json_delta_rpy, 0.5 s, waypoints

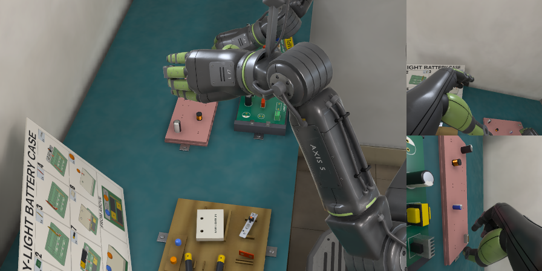R 535 -203 76, 41 -51 -76, 80 60 3, 20, tips 15 23 125, 15 71 126, 7 43 74, -10 40 66, -22 39 59. L 467 282 462, 22 -81 -55, -96 -27 1, 96, tips 15 12 123, 21 -106 124, 4 -106 125, -13 -107 122, -28 -104 102. Base. Camera 310 992 1022, 17 -69 -71, -98 -19 -5

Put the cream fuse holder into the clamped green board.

{"right": {"position": {"x": 73.6, "y": -35.5, "z": -22.8}, "rotation": {"roll": -1.1, "pitch": 0.8, "yaw": -33.2}, "grip": 0.20, "thumb": {"thumb_x": -0.1, "thumb_y": 0.1, "thumb_z": 0.0}, "index": {"index_x": -0.1, "index_y": -0.3, "index_z": 0.0}, "middle": {"middle_x": 0.0, "middle_y": 0.0, "middle_z": -0.2}, "ring": {"ring_x": 0.0, "ring_y": 0.0, "ring_z": 0.4}, "little": {"little_x": 0.9, "little_y": 0.1, "little_z": -0.3}}, "left": {"position": {"x": 0.1, "y": 0.8, "z": -0.1}}}
